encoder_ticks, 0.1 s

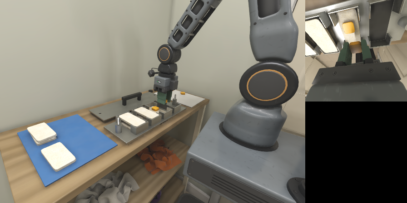R joints 5 11 135 0 34 2, 374 -27 939, 0 0 -100, -11 -99 0, 27. Torso joints 523. Base. Camera 110 482 1164, 49 -78 -38, -83 -56 7
2104,2178,3582,2044,2429,2067,27,523,0,0,2048

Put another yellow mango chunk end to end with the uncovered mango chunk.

2081,2194,3580,2053,2417,2085,26,523,0,0,2048
